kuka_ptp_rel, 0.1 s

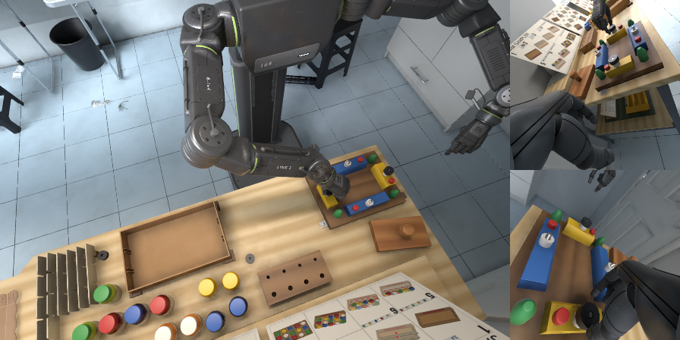R joints 85 20 -117 98 54 -30 39, 471 47 39, 1 0 -100, 48 88 0, 24, tips -2 12 103, 13 60 105, 5 37 62, -8 34 55, -18 32 50. L joints 79 76 -104 72 136 -56 -85, 474 464 76, 0 0 -100, -51 86 0, 26, tips 13 -12 105, 13 -65 105, 5 -37 62, -8 -33 55, -18 -33 50. Torso joints 675. Base. Camera 695 -289 845, -42 14 -90, 33 94 -1

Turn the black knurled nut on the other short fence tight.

R: PTP_REL {A1 -0.31, A2 1.86, A3 0.14, A4 2.22, A5 -1.66, A6 -0.55, A7 0.75}
R: GRIP(16.6)
R: SET_thumb({thumb_x 2.3, thumb_y 1.7, thumb_z 0.4})
L: PTP_REL {A1 0.04, A2 -0.05, A3 -0.02, A4 0.03, A5 -0.09, A6 0.03, A7 0.13}
